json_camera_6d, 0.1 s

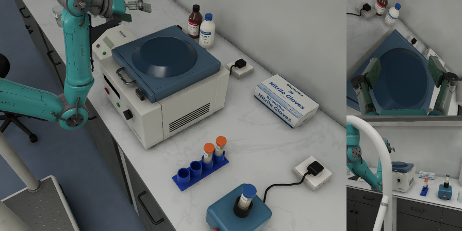R -112 -331 944, 64 -9 76, 75 -11 -65, 82. Camera 1678, -1 -65 -76
{"arm": {"position": [-0.112, -0.331, 0.944], "rotation": [-0.140, -0.990, 0.007, 0.752, -0.111, -0.649], "gripper": 0.082}}

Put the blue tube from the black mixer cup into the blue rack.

{"arm": {"position": [-0.085, -0.299, 0.911], "rotation": [-0.045, -0.998, -0.051, 0.734, 0.001, -0.679], "gripper": 0.079}}
